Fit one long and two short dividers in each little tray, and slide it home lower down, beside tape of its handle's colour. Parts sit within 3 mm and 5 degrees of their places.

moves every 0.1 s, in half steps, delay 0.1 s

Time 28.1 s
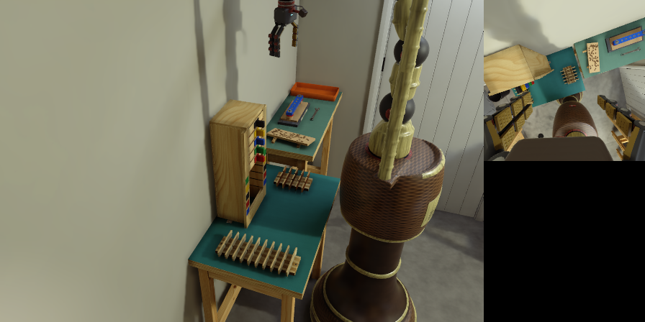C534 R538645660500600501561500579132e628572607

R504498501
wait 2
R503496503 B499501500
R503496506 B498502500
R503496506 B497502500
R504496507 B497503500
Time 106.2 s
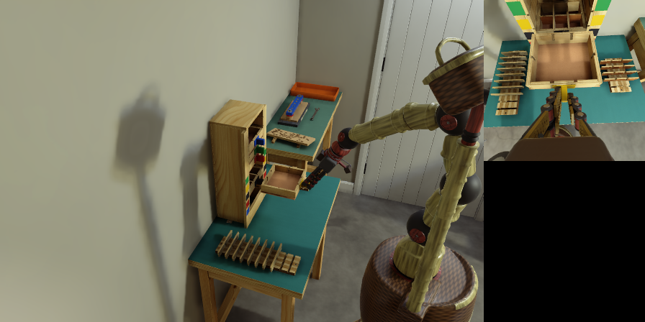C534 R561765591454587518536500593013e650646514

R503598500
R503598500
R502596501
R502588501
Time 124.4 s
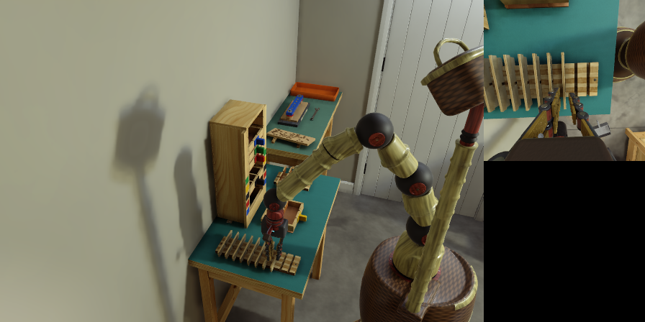C534 R521801527500600500593500464019e596659518

R503504500
R503514500
R503522500
R502526501502500501481
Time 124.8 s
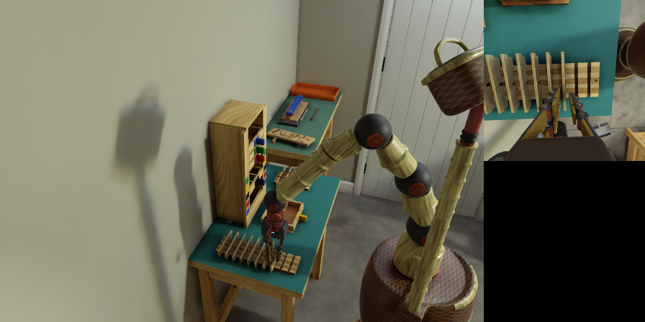C534 R521803527500600500593500464019e594659518

R503522502
R504516501
R503506500
R503500500
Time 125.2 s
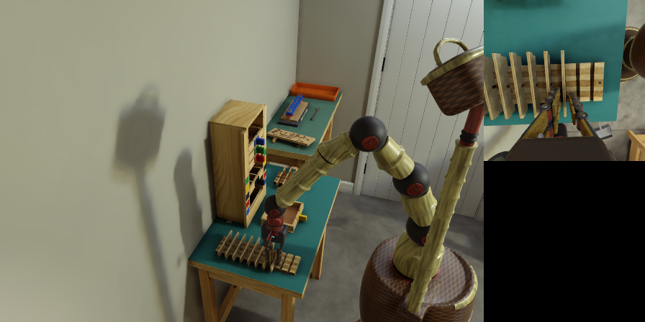C534 R521808527500600500593500464018e591662518

hold
hold
R502484501
R502470501
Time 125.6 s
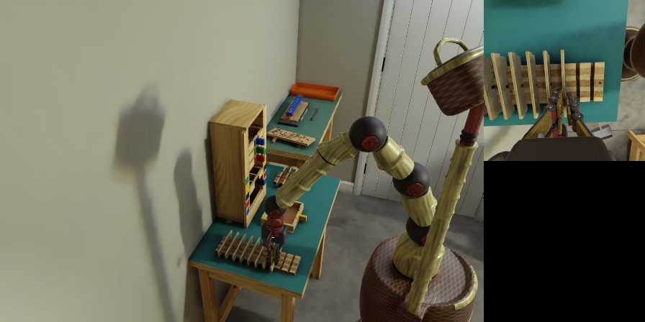C534 R521808527500600500593501464005e591662518

R503454502
R504448508500496500500
R508460523498484499500
R513480540498474499500
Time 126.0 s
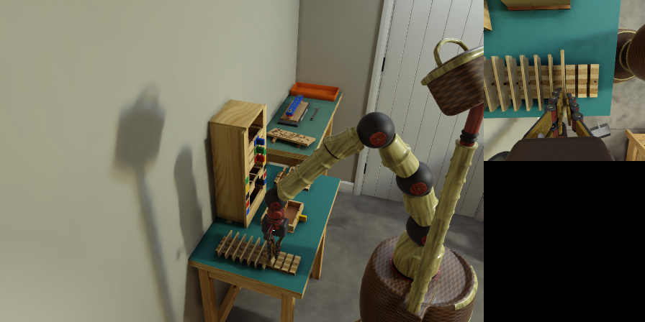C534 R521799528499600500594501467005e596658518

R514494548500468500500
R518496550500466500500
R518498550500464500500
R516498552502464501500
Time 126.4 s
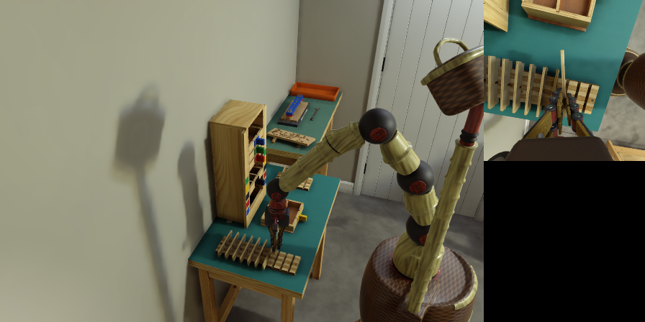C534 R524798537500600499599500487005e599657522

R516498552503466500500
R516498552503466500500
R518498550500464500500
R518498550500464500500
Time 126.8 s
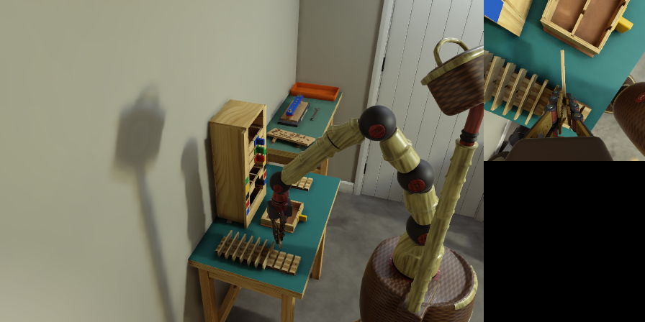C534 R527798550500600500598500518005e600657527

R516498552500464500500
R516498552500466500500
R516498552502466501500
R518498550502464501500
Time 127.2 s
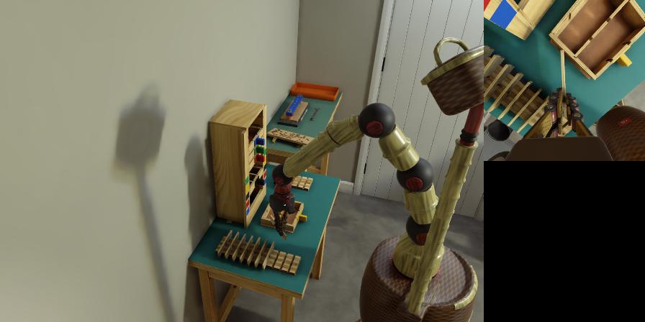C534 R531799561500600499590501543005e601658532

R518498550500464500500
R516498552500464500500
R516498552502466501500
R516498552502466501500
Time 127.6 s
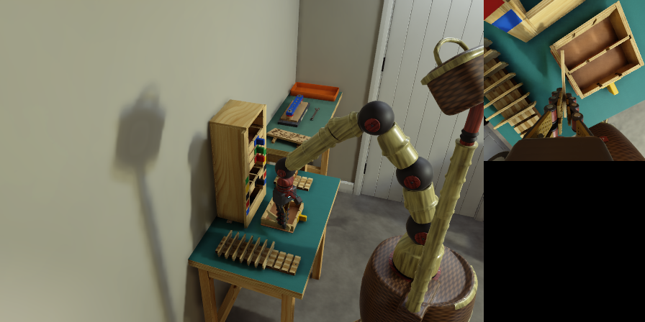C534 R534799573500600499575501566005e602659537

R518498550500464500500
R518498550501464498500
R516498552503466500500
R515498551502466501500
